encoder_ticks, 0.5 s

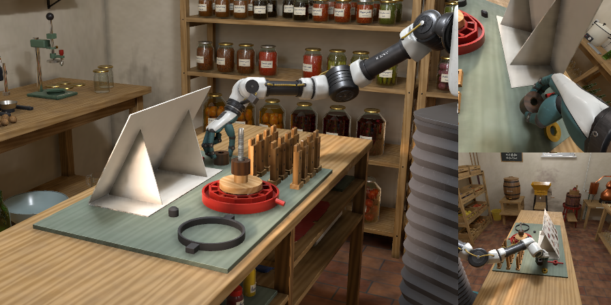R joints 23 50 61 63 -59 -13, 490 -593 47, 4 19 -98, 98 -18 0, 42, tips 15 19 124, 24 76 125, 6 76 125, -10 40 61, -21 40 55. Torso joints 415. Base. Camera 1571 1017 639, -54 -79 -29, -82 57 0
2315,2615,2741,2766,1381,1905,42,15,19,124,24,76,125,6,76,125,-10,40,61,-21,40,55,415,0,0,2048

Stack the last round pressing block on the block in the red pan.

2270,2640,2915,2705,1335,2098,27,16,37,121,23,67,124,6,67,123,-10,41,57,-21,42,52,415,0,0,2048
